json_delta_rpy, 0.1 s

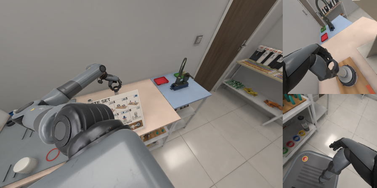R 190 -65 539, -37 37 -85, 90 -9 -43, 96, tips 17 -13 122, 29 106 123, 6 107 125, -18 107 121. L 266 652 1006, 0 1 -100, -100 6 0, 40, tips 17 -18 124, 26 -74 125, 6 -75 125, -14 -42 56. Base. Head 54 46. Camera 97 65 1522, 41 56 -72, 81 -59 0

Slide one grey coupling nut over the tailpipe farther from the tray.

{"left": {"position": {"x": -1.0, "y": 0.1, "z": -2.5}, "grip": 0.26}}
